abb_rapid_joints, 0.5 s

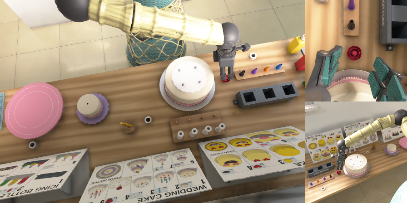R joints 114 16 66 101 -72 -54 9, 707 165 116, 11 26 -96, 93 -36 1, 64. Torso joints 545. Base. Camera 1046 -216 915, -33 3 -94, 25 97 -6
MoveAbsJ [114.4,15.6,65.8,100.7,-71.7,-53.8,8.7], vmax, fine, tool0;
g_MoveTo 63.7;
Set_torso [544.7];
Set_base [0.0,0.0,0.0];

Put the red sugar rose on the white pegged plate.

MoveAbsJ [110.4,13.6,66.3,97.6,-71.7,-53.9,-1.1], vmax, fine, tool0;
Set_base [0.1,0.0,0.0];
